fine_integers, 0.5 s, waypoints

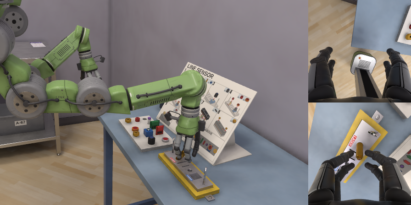R 646 -231 55, 2 -3 -100, 74 68 0, 25, tips 18 -21 146, 18 20 147, -18 21 147, -18 -21 147. L 406 337 106, 19 -10 -98, 28 -95 15, 126, tips 18 74 147, 18 -74 147, -18 -74 147, -18 74 147. Base. Camera 231 -1022 598, 31 87 -38, 95 -31 6
64621,-23144,5523,12523,28436,-260,2535,1842,-2091,14645,1842,2044,14705,-1842,2066,14702,-1842,-2119,14682,40619,33727,10640,29681,4508,2633,12610,1842,7401,14657,1842,-7409,14653,-1842,-7409,14653,-1842,7409,14653,0,0,0

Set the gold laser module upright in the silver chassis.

64604,-23138,5540,12522,28434,-260,953,1842,-1455,14653,1842,1252,14628,-1842,966,14658,-1842,-1058,14637,40597,33737,10650,29679,4511,2619,12610,1842,7401,14657,1842,-7410,14652,-1842,-7410,14652,-1842,7409,14652,13,9,1
